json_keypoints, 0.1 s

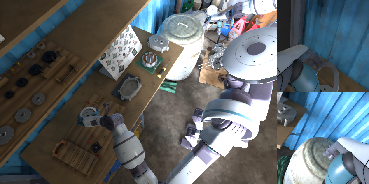R 299 -653 151, -1 0 -100, 94 -35 0, 119, tips 21 -14 152, 30 130 154, 6 130 155. L 810 432 181, 62 -34 -71, -57 -81 -11, 100, tips 22 2 153, 34 -119 155, 9 -118 155. Base. Camera 327 560 1185, 23 -37 -90, -89 -45 -5
{"right": {"points": [299.8, -652.7, 271.5, 234.0, -629.0, 151.8, 364.2, -677.6, 151.2], "thumb": [21.3, -13.6, 151.9], "index": [29.9, 129.6, 153.6], "middle": [5.8, 130.3, 154.5]}, "left": {"points": [736.4, 472.8, 266.3, 775.9, 382.8, 174.9, 845.0, 480.5, 187.7], "thumb": [22.0, 2.5, 153.4], "index": [33.6, -118.6, 154.5], "middle": [8.7, -117.9, 154.6]}, "base": [0.0, 0.0, 0.000]}

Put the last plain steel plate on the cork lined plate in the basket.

{"right": {"points": [299.8, -653.1, 271.4, 234.1, -629.2, 151.6, 364.4, -677.8, 151.1], "thumb": [21.2, -13.5, 151.9]}, "left": {"points": [737.4, 419.6, 274.2, 764.1, 335.3, 177.5, 834.4, 413.6, 186.3], "thumb": [22.6, -6.4, 154.4], "index": [33.4, -114.4, 155.8], "middle": [8.8, -113.2, 154.6]}, "base": [0.0, 0.1, 0.000]}
